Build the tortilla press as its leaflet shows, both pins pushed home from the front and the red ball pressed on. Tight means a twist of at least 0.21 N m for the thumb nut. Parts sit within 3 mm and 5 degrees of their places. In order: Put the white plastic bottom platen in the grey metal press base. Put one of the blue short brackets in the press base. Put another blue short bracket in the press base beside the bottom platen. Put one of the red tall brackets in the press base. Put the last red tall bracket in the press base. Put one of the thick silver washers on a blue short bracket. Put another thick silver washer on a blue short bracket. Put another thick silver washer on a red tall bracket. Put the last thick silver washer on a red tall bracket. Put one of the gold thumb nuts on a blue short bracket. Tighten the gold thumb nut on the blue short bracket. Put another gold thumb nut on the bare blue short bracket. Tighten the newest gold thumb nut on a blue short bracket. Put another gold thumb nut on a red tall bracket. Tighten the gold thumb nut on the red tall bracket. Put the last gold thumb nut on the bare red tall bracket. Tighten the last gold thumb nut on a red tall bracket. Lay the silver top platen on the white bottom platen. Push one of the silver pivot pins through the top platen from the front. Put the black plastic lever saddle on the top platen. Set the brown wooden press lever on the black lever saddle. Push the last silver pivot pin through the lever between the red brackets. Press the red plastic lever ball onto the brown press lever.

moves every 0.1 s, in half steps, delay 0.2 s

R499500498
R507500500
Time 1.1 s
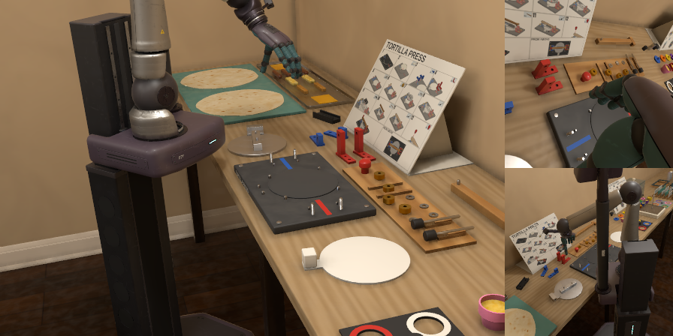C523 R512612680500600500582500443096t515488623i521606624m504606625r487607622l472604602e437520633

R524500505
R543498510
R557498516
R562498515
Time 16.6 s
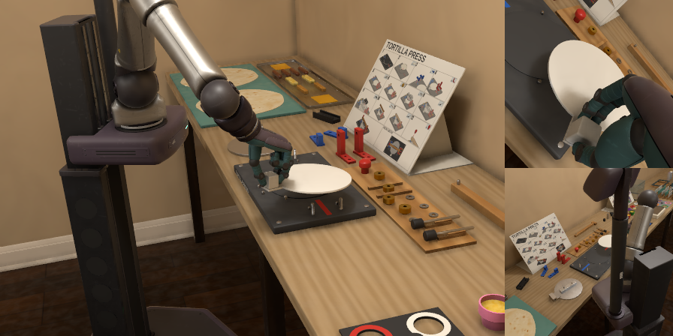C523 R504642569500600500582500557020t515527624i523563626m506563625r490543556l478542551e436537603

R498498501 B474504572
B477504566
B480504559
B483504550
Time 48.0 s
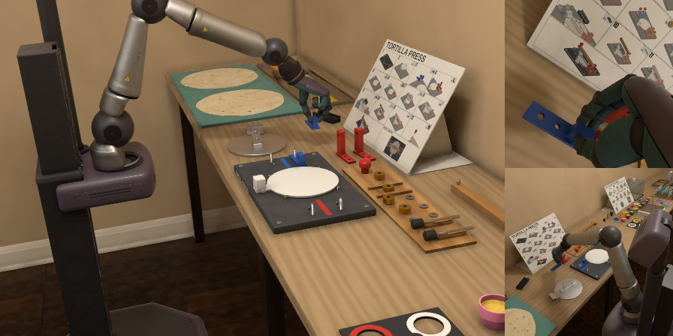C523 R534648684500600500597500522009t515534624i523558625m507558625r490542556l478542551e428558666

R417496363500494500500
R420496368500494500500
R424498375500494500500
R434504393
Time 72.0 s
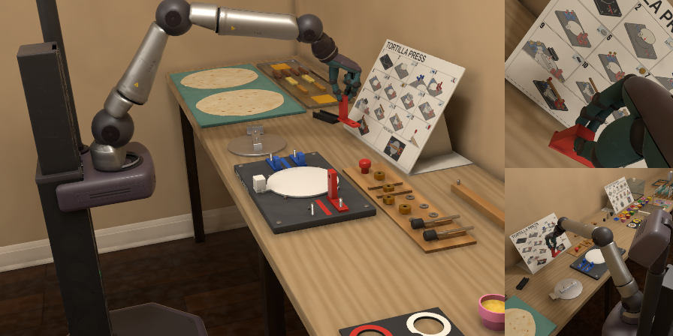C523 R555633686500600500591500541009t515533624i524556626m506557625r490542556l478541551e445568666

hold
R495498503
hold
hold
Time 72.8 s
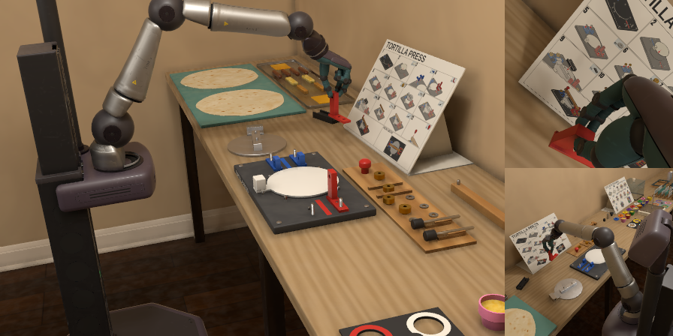C523 R550633693500600500591500541009t515533624i524556626m506557625r490543556l478541551e440565669

B494465500
B493457500
B492450500
B491444499
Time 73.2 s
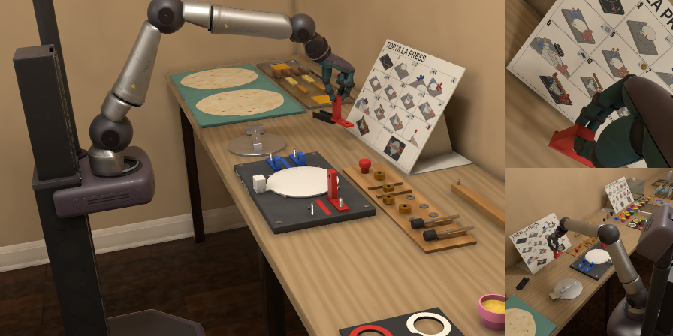C523 R552633681500600500591500541009t515533624i524556626m506557625r490543556l478541551e441565659

B490439499
B489434499
B489431500
B488428500
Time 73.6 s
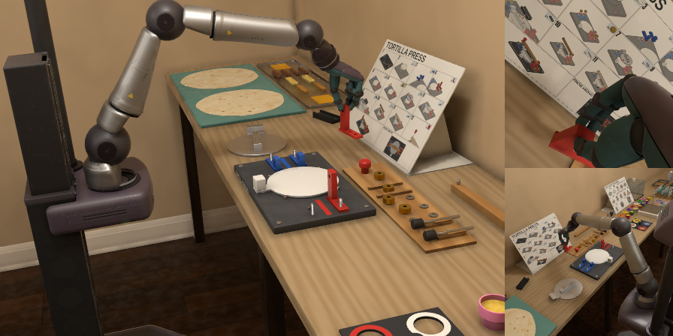C523 R555633657500600500591500541009t515533624i524556626m506557625r490543556l478541551e444565636

B488427500
B488427500
B488428500
B489430499
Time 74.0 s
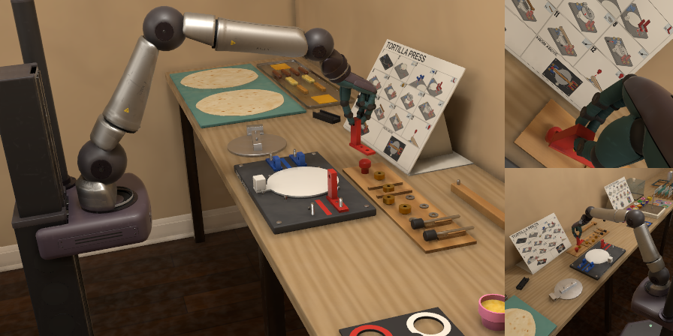C523 R558633627500600500591500541009t515533624i524556626m506557625r490543556l478541551e447565607

B489434499
B490439500
B491444500
B492450500
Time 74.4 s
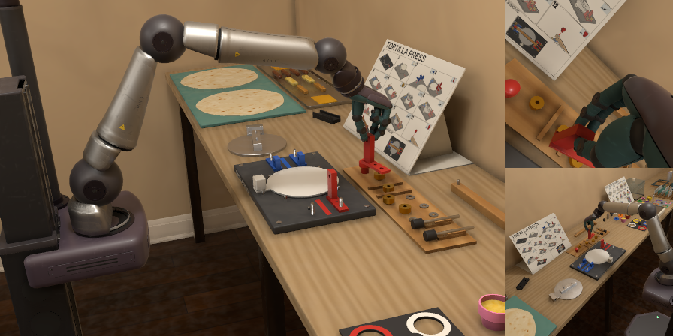C523 R562633598500600500591500541009t515533624i524556626m506557625r490543556l478541551e451565578

B493457499
B494465500
B495473500
B497482500
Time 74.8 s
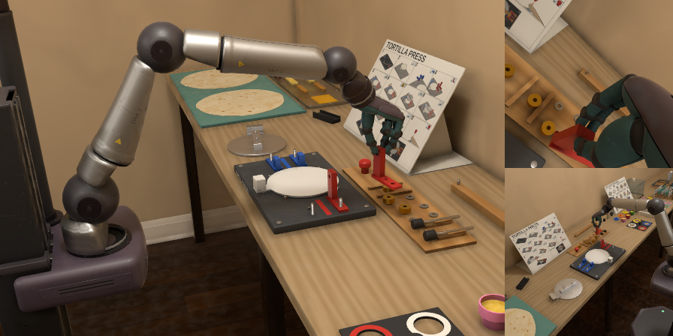C523 R564633578500600500591500541009t515533624i524556626m506557625r490543556l478541551e454565556

B499491500
hold
hold
hold
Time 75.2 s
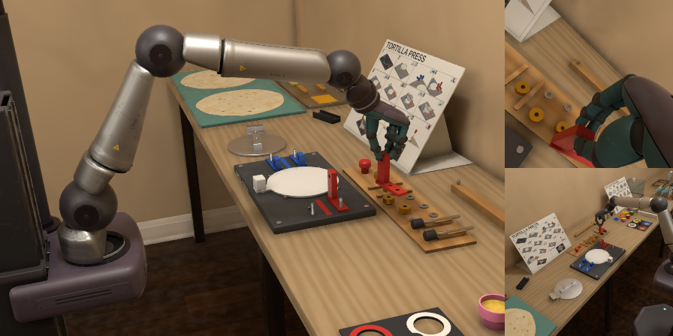C523 R565633571500600500591500541009t515533624i524556626m506557625r490543556l478541551e455565548

hold
hold
R479500500500502500500
R457502501500504500500
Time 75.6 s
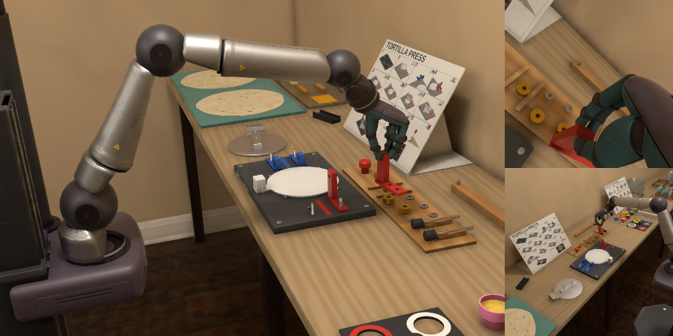C523 R565633572500600500591500541009t515533624i524556626m506557625r490543556l478541551e454565548

R426502503500508500500
R402504505499510498500
R376506509500514500500
R359508516500518500500
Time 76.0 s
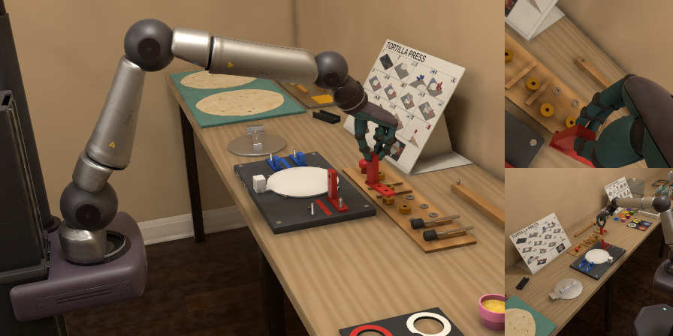C523 R557634572500600500593500538009t515533624i524556626m506557625r490543556l478541551e449562548

R355506525500518500500
R366504535500518500500i499492497
R395506546500514500500
R429510552500510500500
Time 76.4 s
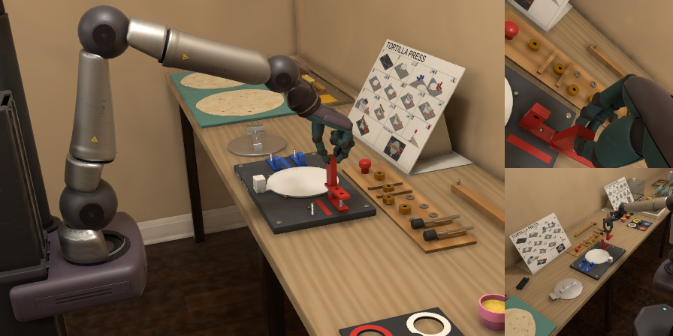C523 R534635576501600500596499528009t515533624i524556626m506557625r490543556l478541551e429554547

R460520539500506500500
R482528522
R493524504
hold
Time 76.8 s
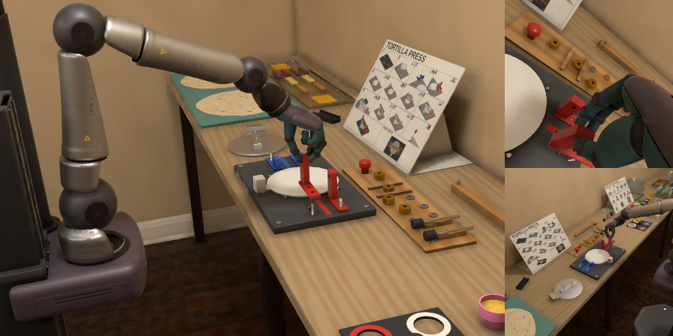C523 R522638584501600500597499523009t515533624i524556626m506557625r490543556l478541551e418552546

R499504498
hold
hold
hold
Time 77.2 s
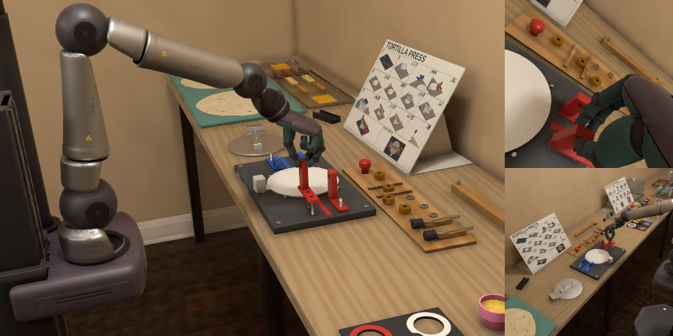C523 R522640584501600500597499523009t515533624i524556626m506557625r490543556l478541551e419552546

R499500498
R499502498497500499500
R498506501
R498506501495500499500
R498508501
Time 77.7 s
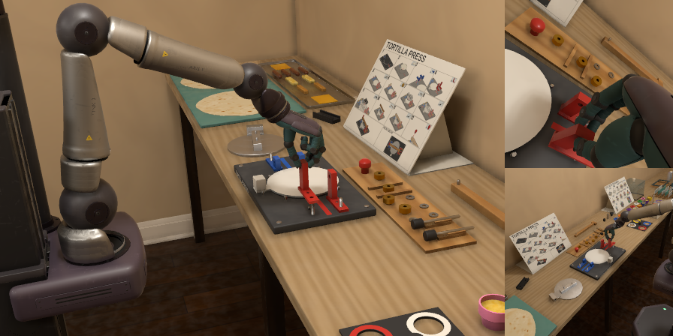C523 R522641584501600499597499522009t515533624i524556626m506557625r490543556l478541551e420553547

R499510498
R498510497
R498508497
R498506497
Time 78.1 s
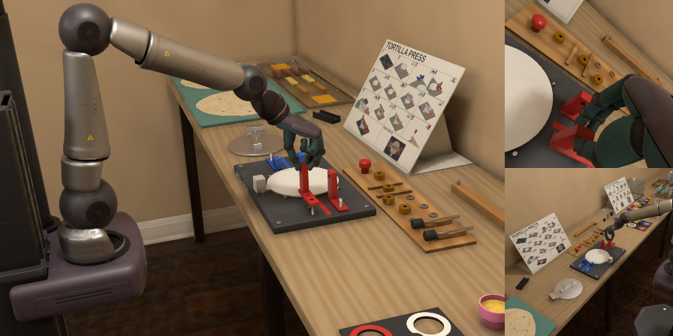C523 R522643584502600497597499523009t515533624i524556626m506557625r490543556l478541551e420553547

R499506498
R501508497
R499510498
R498512497
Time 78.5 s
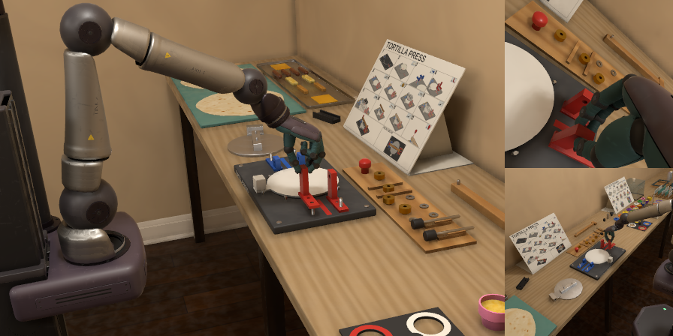C523 R522644584502600497597499523009t515533624i524556626m506557625r490543556l478541551e421553548

R498512497
R498512497
R499512498
R499512498
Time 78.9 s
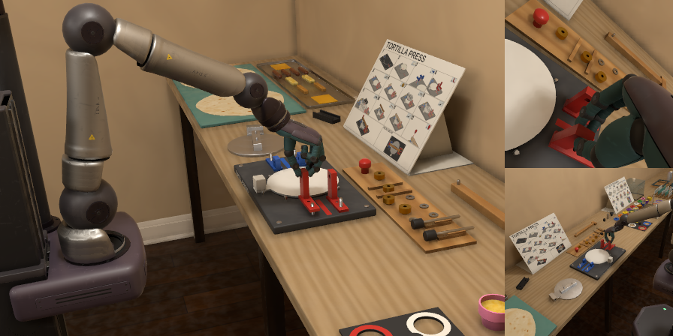C523 R522646584502600497597499523009t515533624i524556626m506557625r490543556l478541551e422553548

R499512498
R499512498t504519493i498491497
R499510498
R499506498
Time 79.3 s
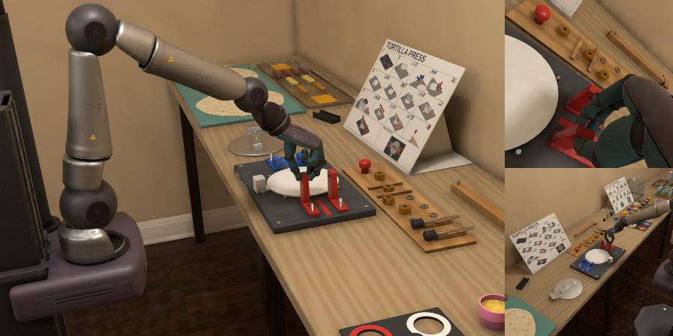C523 R522649584502600497597499523009t515533624i524556626m506557625r490543556l478541551e423553549

hold
hold
R499498498
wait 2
Rt502518494
Rt501511497i498494498m499495498
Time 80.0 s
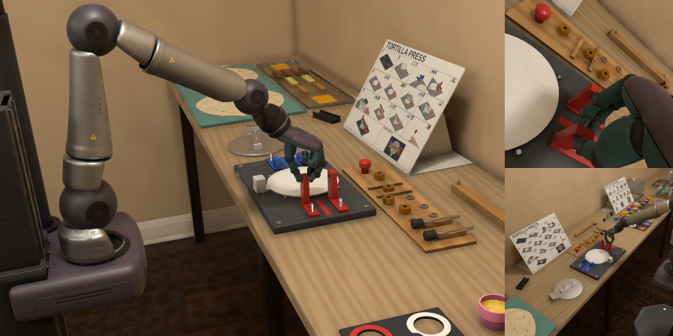C523 R522650584502600498597499523009t516533624i525557626m507557625r490543556l478541551e423553549

Rt500502500i500499500m500499500
Rt500498500i500502500m500502500
Rt501497500i500504500m500504500
Rt500493499i500511499m500509499r500499501l500499501
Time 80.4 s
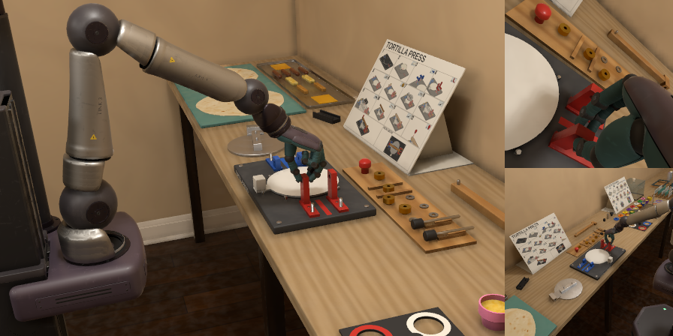C523 R522649584502600497597499523011t515531625i525557626m506558626r490543556l478541551e423553549

Rt500488500i500514500m500513500r501497503
Rt499493500i499511500m500510500r500498506l500499504
Ri499505500
Rt500501500r500500503l501499506
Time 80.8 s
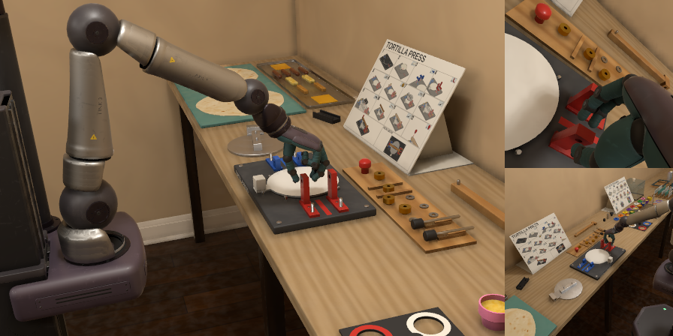C523 R522650584502600497597499523031t516523624i525569626m506569625r490540558l478541552e423553550

Rt500501500r500500502
Rr500500502l501499504
Rr500500502
Rr500500502
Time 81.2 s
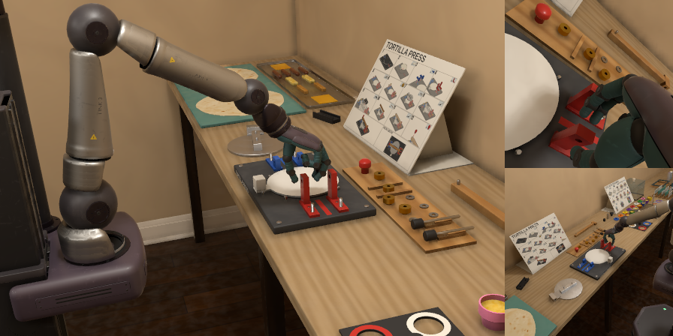C523 R522650584502600497597499523034t515522624i524572626m506572625r490540563l479539558e424553550

Rr500500502
Rr500500502
hold
R499494498
R497482499
R497468499
R496456498
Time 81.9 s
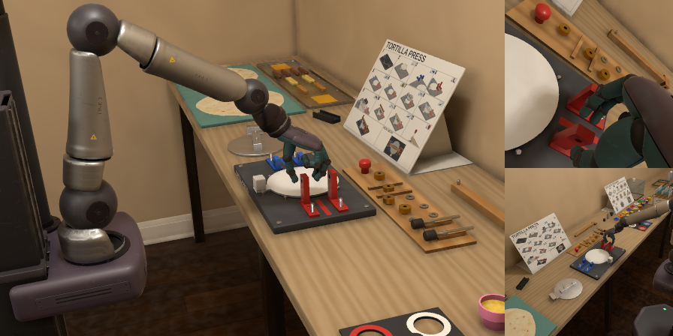C523 R522649584502600497597499523034t515522624i524572626m506572625r490540566l479539559e423553550

R498456497
R498470497
hold
hold
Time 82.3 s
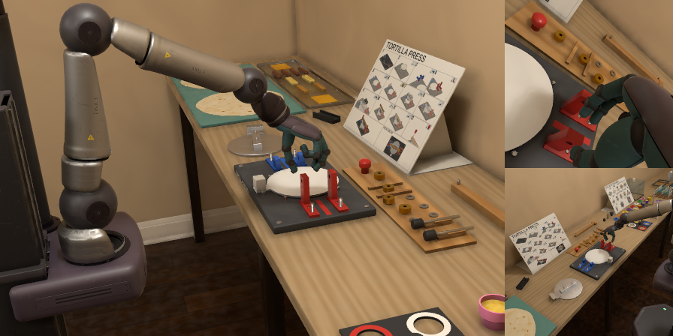C523 R522643584502600497597499523034t515522624i524572626m506572625r490540566l479539559e421553548

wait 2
Rt500498501i500503501m500498499
Rt500489502i498513502m499485490
Rt500477501i496524501m499473471
Rt500471498i495528497m500477459
Rt500476497i494520496m501488463
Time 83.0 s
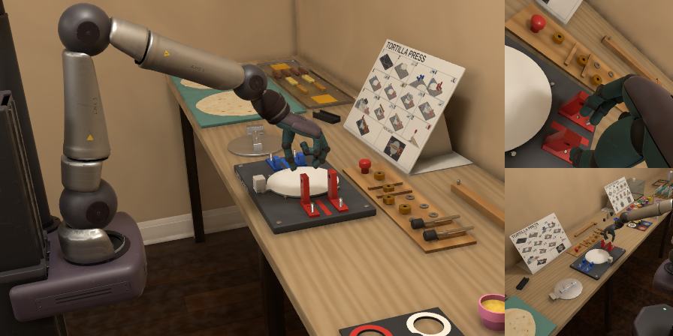C523 R522642584502600497597499523038t515519625i523576627m506567623r490540566l479539559e420553547

Ri495511497m501499480
Rm500500491
hold
R499498498t500506501i500496501
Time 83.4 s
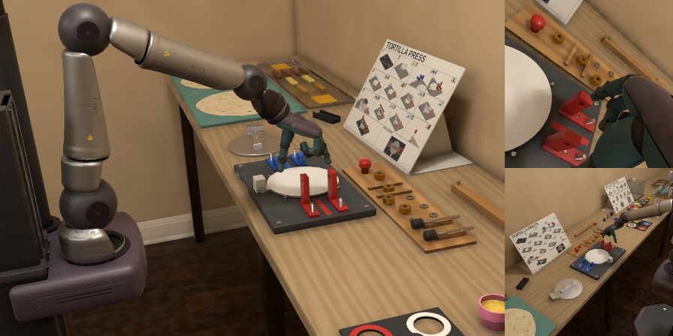C523 R522642584502600497597499523071t515489623i517605624m506544578r490540566l479539559e420553547

R510486497500502500500t500516501i500488502
R525470495500506500500t500515499i500488501
R559468490501510502500t500512495i500492500
R593478486503516501500t500511488i500497498
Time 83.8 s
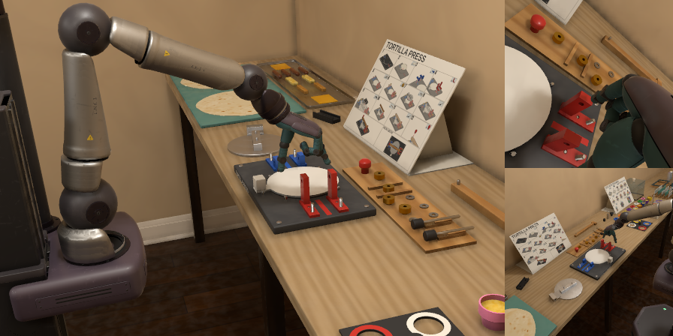C523 R522641584502600497597499522061t515495624i515598626m506544575r490540566l479539559e420553547

R625492481503520501500t501511485i500494490
R642498479502524499500t501511487i500491485
R651498478502528499500t501511493i501490483
R653500477502530499500i501490490
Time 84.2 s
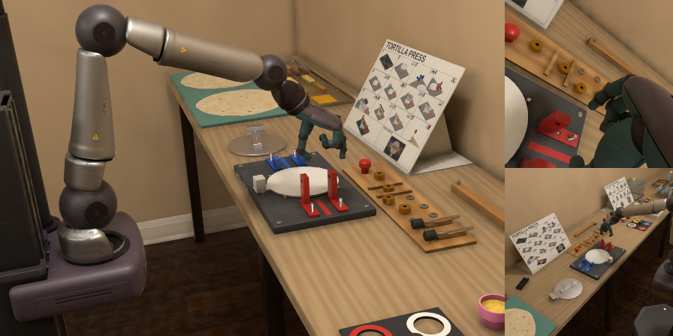C523 R536637582501600498599500514038t516512613i515587624m506544575r490540566l479539559e429555552

R653500477502530499500i501490496
R650504477502530499500i500496500
R634526481502528499500i500497500
R613556484502526499500
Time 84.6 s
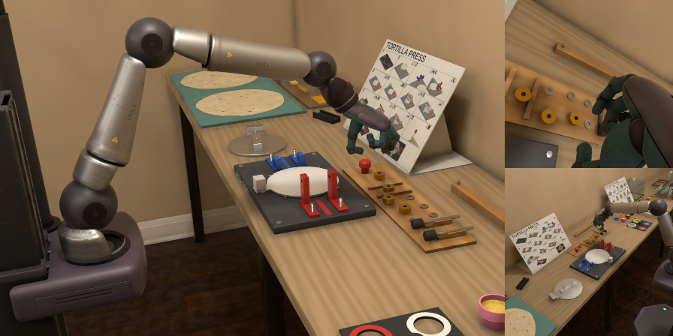C523 R562637579500600499600500497021t517523606i517573608m506544575r490540566l479539559e450565560

R576578489502520499500
R544584493502516499500i501497499m500500499
R519572496501512497500i500499500
R505556497501508497500t500501499i500497499
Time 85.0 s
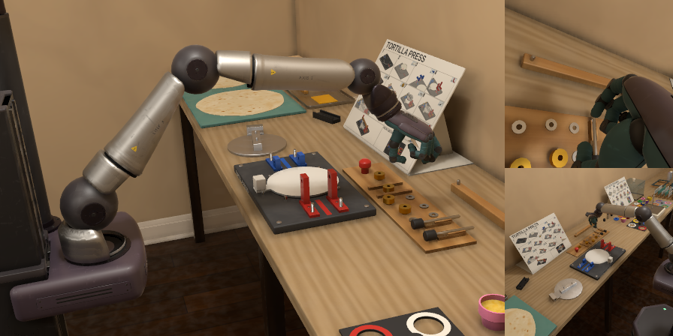C523 R583645576499600500598501482019t517523606i517571608m506544575r490540566l479539559e469580565

R499536498t500501500i500501500
Ri500501500m500500501
Rt500499500
hold
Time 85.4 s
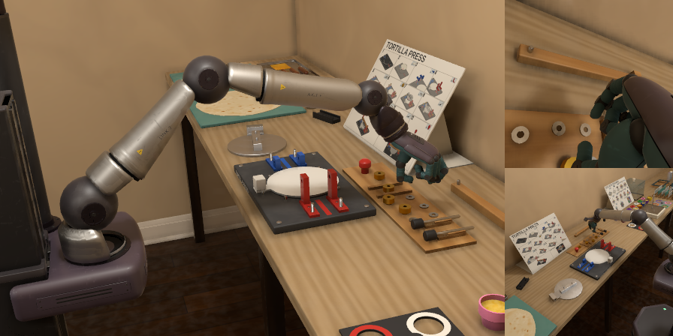C523 R586657576500600500597500476017t517524606i517569607m506544574r490540566l479539559e472585567

hold
R507516505500502500500
R516536512
R518560515
R516566512
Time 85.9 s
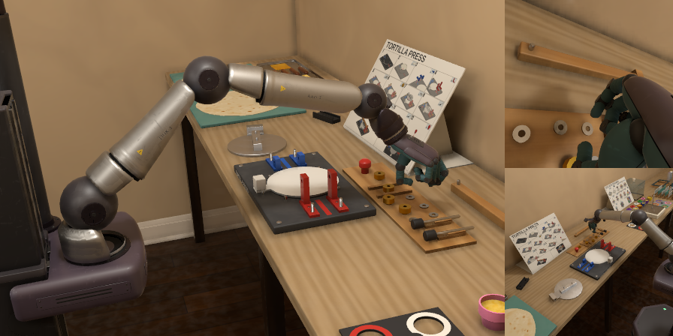C523 R586657576500600500597500476018t517524606i517570607m506544575r490540566l479539559e473586567

R507558505
R503544501
R499524498
R496512498
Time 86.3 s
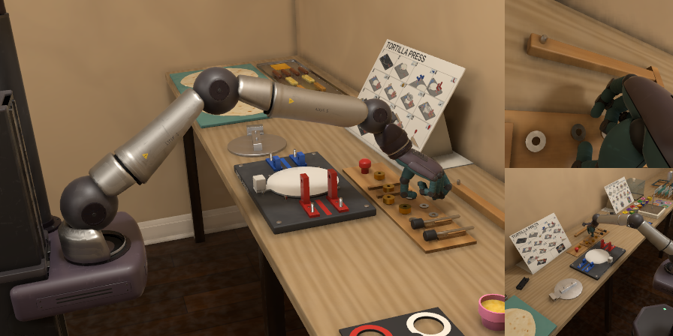C523 R589668578500600500597501475018t517523606i517570607m506544575r490540566l479539559e477593570

hold
hold
hold
R499498498
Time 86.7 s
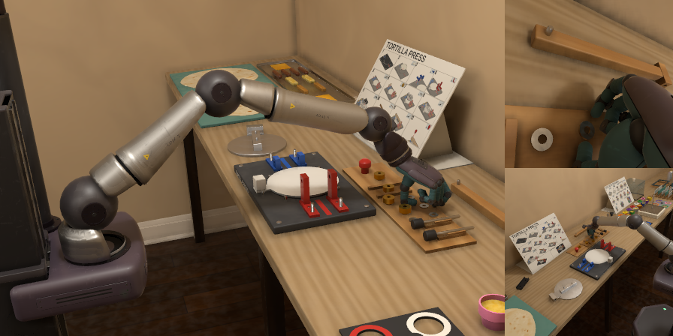C523 R589672578500600500597500475018t517523606i517570607m506544575r490540566l479539559e477594570

hold
R499500498
R499502498
Rt501504500i501495500
hold
Ri500495500
Rt500503500i500495500
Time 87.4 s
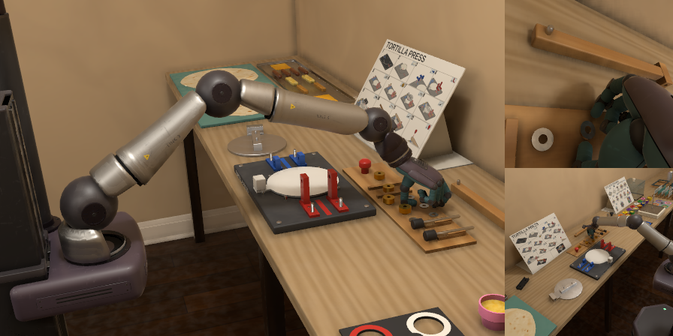C523 R589672579500600500597500475017t517524606i517569607m506544575r490540566l479539559e477594570

Ri500495500
Rt500502500i501495500
Rt500503500i501495500
Rt500503500i500495500
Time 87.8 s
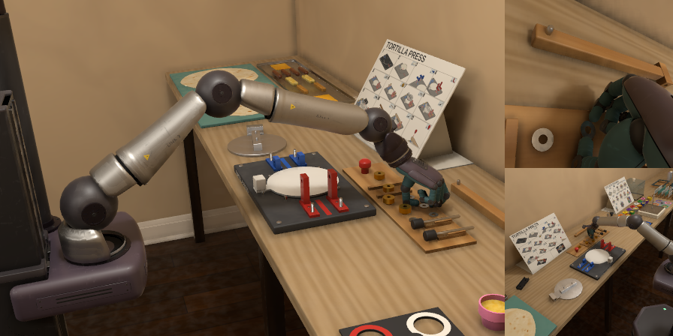C523 R589672579500600500597500475009t517529606i518563608m506544574r490540566l479539559e477594570

Rt500499500i500499500
Rt500502499i500497498m500500498r500500499l500500499
R496502498t501503498m500500497r500500497l501500497
Rt501505498i501496498m500500497
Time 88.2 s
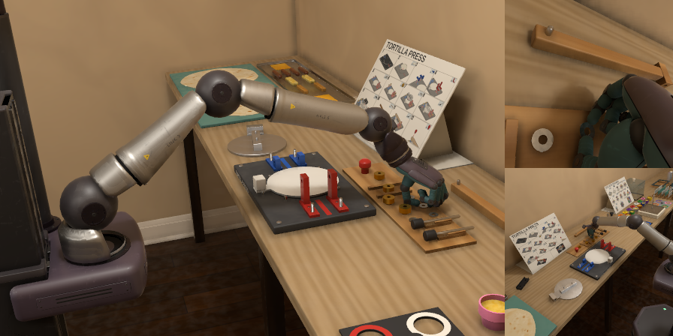C523 R589672579500600500597500475007t517530607i518560609m506544574r490540566l479539559e477594570

Ri501495498m500500497r500500497
Rt500503498m500500497r500500497l500500497
R499502498m500500497
Rm500500497r500500497
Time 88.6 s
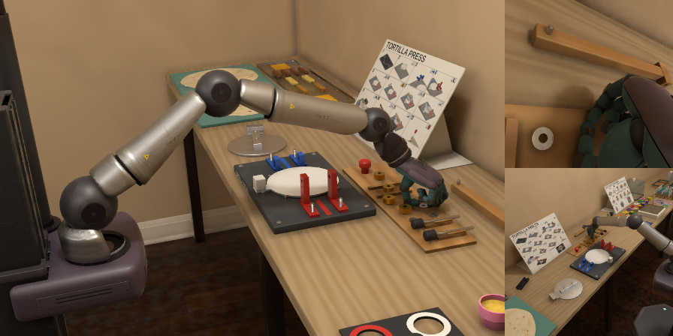C523 R589672578500600500597500475006t518531607i518561608m506544571r490540563l479539557e477594570

Rm500500497r500501498l500501498
hold
Rm500501498r500501498
hold
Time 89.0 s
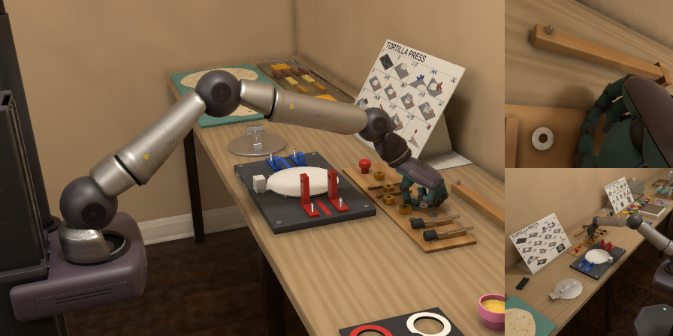C523 R589672579500600500597500475006t518531607i518561608m506544567r490540559l479540553e477594570

R499496498m500501498r500501499l500501499
R499480498
R498458501
R488430511500496500500
R474414527500490500500
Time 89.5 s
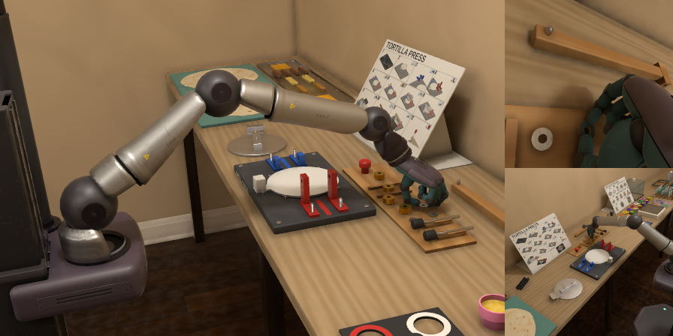C523 R589671579500600500597500475007t518531607i518561608m506545564r490541558l478541552e477594570

R445422557500482500500
R420444585500478500500
R400472608500474500500
R394486616500472500500
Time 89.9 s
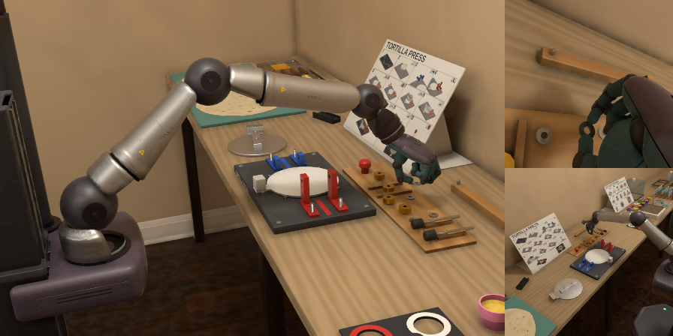C523 R584658584500600500598500482007t518531607i518561609m506545564r490541558l478541552e472587570

R391496615500468500500
R391496615500468500500
R391498615500468500500
R391498615501468502500
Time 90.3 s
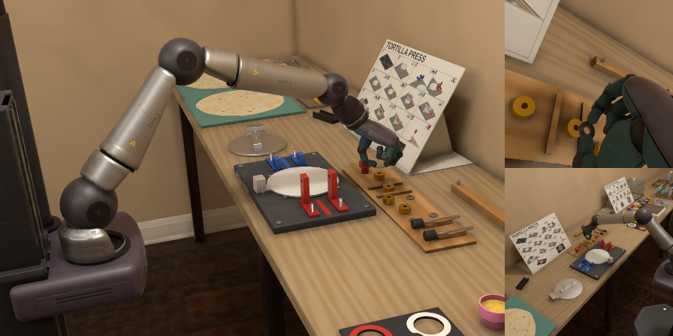C523 R566655605500600500600500499007t518531607i518561609m506545564r490541558l478541552e459577574

R393498614501466502500
R393496614501466502500
R393496614500468500500
R393498614500470500500
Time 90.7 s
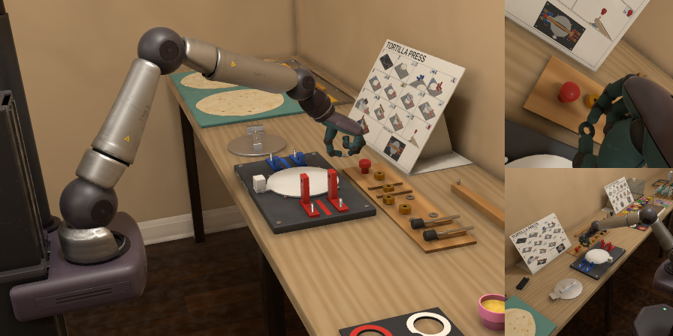C523 R547655625500600500598500518007t518531607i518561609m506545564r490541558l478541552e449571577

R397498610500472500500
R404498603501476502500
R418504586501480502500
R435512567501486502500
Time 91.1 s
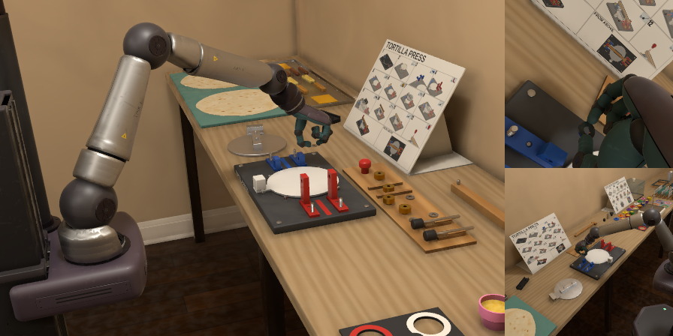C523 R529655645500600500593500536007t518531607i518561609m506545564r490541558l478541552e441569581

R460524539500492500500
R482530517500496500500
R495524503
hold
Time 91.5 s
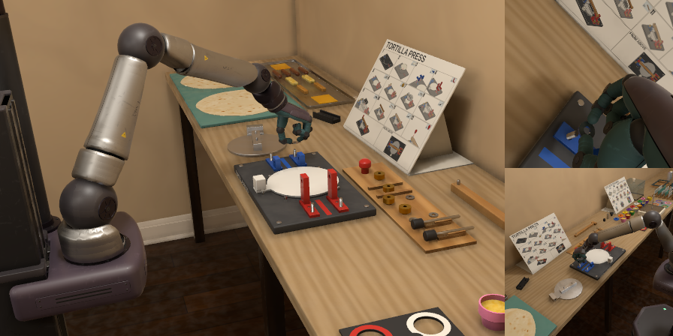C523 R519658656500600500590501543007t518531607i518561609m506545564r490541558l478541552e437570584

R500502496
hold
hold
R499498498
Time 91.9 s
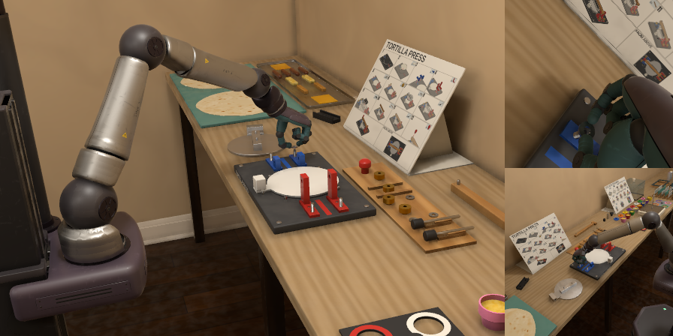C523 R519660656499600500590501543007t518531607i518561609m506545564r490541558l478541552e438571586

hold
R499496498503500501500
R500494496511500503500
R501494495518500508500
R500494493522500510500
R500494496518500508500
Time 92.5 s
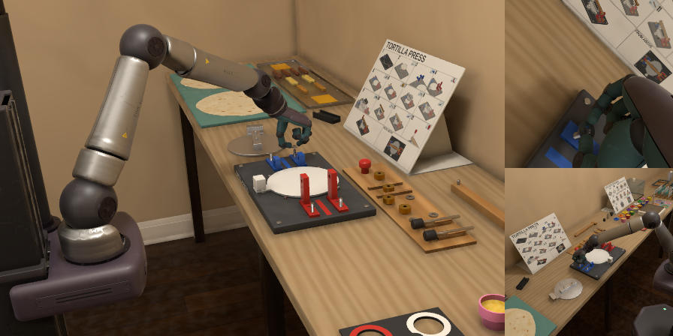C523 R519660656498600503590500544007t518531607i518561609m506545564r490541558l478541552e438570585

hold
hold
hold
hold
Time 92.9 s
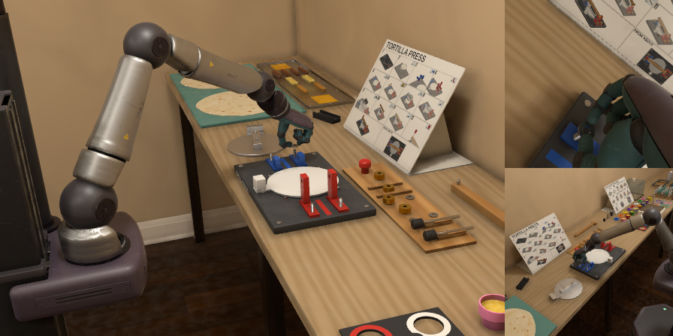C523 R519660656494599512590500544007t518531607i518561609m506545564r490541558l478541552e441569580

Rt498502498i501494497r499501499
R500502496
R500508496
R500512496
R498512497
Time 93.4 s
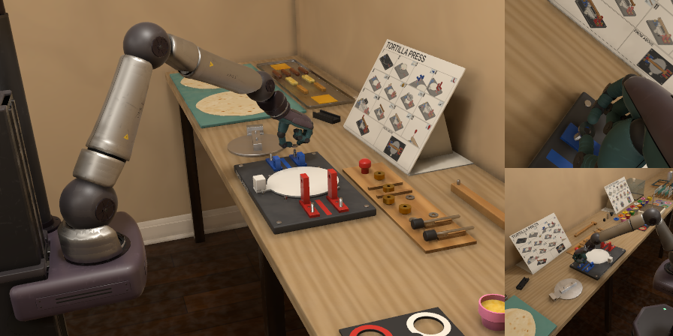C523 R519660656494599512590500544007t517531607i518561609m506545564r490542557l478541552e442569580

R498512497
R498512497
R499512498
R499514498
